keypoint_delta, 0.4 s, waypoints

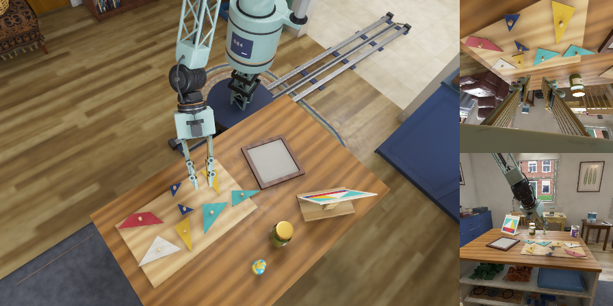R -14 911 414, 16 74 -66, 98 -2 22, 32. Base. Camera 1099, 7 86 50, 100 -9 0

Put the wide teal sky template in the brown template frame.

R488594443579493505557495549 B500500500
